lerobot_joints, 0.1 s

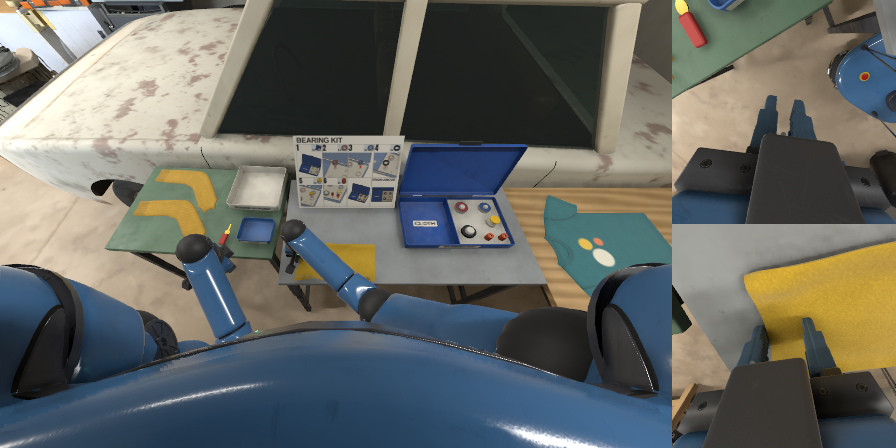R joints -46 19 74 0 -94 48, 411 123 13, 0 -1 -100, -3 -100 1, 42. L joints 28 -11 127 0 -106 -70, 352 361 104, 16 8 -98, -66 -74 -16, 18. Torso joints 739. Base. Head 0 60. Camera 96 0 828, 50 0 -87, 0 -100 0
{"right_j1.pos": -45.9, "right_j2.pos": 19.4, "right_j3.pos": 74.3, "right_j4.pos": -0.4, "right_j5.pos": -93.9, "right_j6.pos": 47.8, "right_grip.pos": 44, "left_j1.pos": 28.3, "left_j2.pos": -11.0, "left_j3.pos": 126.6, "left_j4.pos": 0.3, "left_j5.pos": -105.6, "left_j6.pos": -70.2, "left_grip.pos": 19, "t1.pos": 738.5, "forward.pos": 0.0, "left.pos": 0.0, "turn_left.pos": 0.0, "pan.pos": -0.1, "tilt.pos": 60.0}

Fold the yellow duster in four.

{"right_j1.pos": -45.6, "right_j2.pos": 19.0, "right_j3.pos": 74.8, "right_j4.pos": -0.1, "right_j5.pos": -93.6, "right_j6.pos": 47.5, "right_grip.pos": 38, "left_j1.pos": 28.3, "left_j2.pos": -11.0, "left_j3.pos": 126.6, "left_j4.pos": 0.3, "left_j5.pos": -105.6, "left_j6.pos": -70.2, "left_grip.pos": 19, "t1.pos": 738.4, "forward.pos": 0.1, "left.pos": -0.2, "turn_left.pos": 0.0, "pan.pos": -0.1, "tilt.pos": 60.1}
